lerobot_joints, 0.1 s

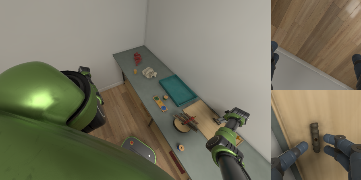R joints 22 38 47 -13 -48 -159, 689 -478 54, -3 2 -100, -80 60 3, 26, tips 0 -22 146, 12 21 147, -12 21 146. L joints 62 32 63 -37 -111 -71, 283 730 93, 0 0 -100, -100 0 0, 126, tips 0 75 145, 12 -74 147, -12 -74 147. Torso joints 681. Base. Camera 95 39 876, 48 30 -83, 53 -85 0
{"right_j1.pos": 21.6, "right_j2.pos": 37.9, "right_j3.pos": 46.7, "right_j4.pos": -12.5, "right_j5.pos": -48.1, "right_j6.pos": -159.2, "right_grip.pos": 21, "right_thumb_x.pos": 0.0, "right_thumb_y.pos": -22.2, "right_thumb_z.pos": 145.6, "right_index_x.pos": 11.5, "right_index_y.pos": 21.3, "right_index_z.pos": 146.8, "right_middle_x.pos": -11.5, "right_middle_y.pos": 20.8, "right_middle_z.pos": 146.4, "left_j1.pos": 61.9, "left_j2.pos": 32.3, "left_j3.pos": 62.5, "left_j4.pos": -37.5, "left_j5.pos": -111.5, "left_j6.pos": -70.9, "left_grip.pos": 100, "left_thumb_x.pos": 0.0, "left_thumb_y.pos": 75.2, "left_thumb_z.pos": 145.4, "left_index_x.pos": 11.5, "left_index_y.pos": -74.1, "left_index_z.pos": 146.5, "left_middle_x.pos": -11.5, "left_middle_y.pos": -74.1, "left_middle_z.pos": 146.5, "t1.pos": 681.4, "forward.pos": 0.0, "left.pos": 0.0, "turn_left.pos": 0.0}

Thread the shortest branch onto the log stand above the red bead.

{"right_j1.pos": 21.5, "right_j2.pos": 38.3, "right_j3.pos": 45.0, "right_j4.pos": -12.9, "right_j5.pos": -46.7, "right_j6.pos": -158.6, "right_grip.pos": 21, "right_thumb_x.pos": 0.0, "right_thumb_y.pos": -22.5, "right_thumb_z.pos": 145.6, "right_index_x.pos": 11.5, "right_index_y.pos": 21.2, "right_index_z.pos": 146.9, "right_middle_x.pos": -11.5, "right_middle_y.pos": 20.6, "right_middle_z.pos": 146.4, "left_j1.pos": 61.9, "left_j2.pos": 32.3, "left_j3.pos": 62.5, "left_j4.pos": -37.5, "left_j5.pos": -111.5, "left_j6.pos": -70.8, "left_grip.pos": 100, "left_thumb_x.pos": 0.0, "left_thumb_y.pos": 75.2, "left_thumb_z.pos": 145.4, "left_index_x.pos": 11.5, "left_index_y.pos": -74.1, "left_index_z.pos": 146.5, "left_middle_x.pos": -11.5, "left_middle_y.pos": -74.1, "left_middle_z.pos": 146.5, "t1.pos": 681.4, "forward.pos": 0.0, "left.pos": 0.0, "turn_left.pos": 0.0}
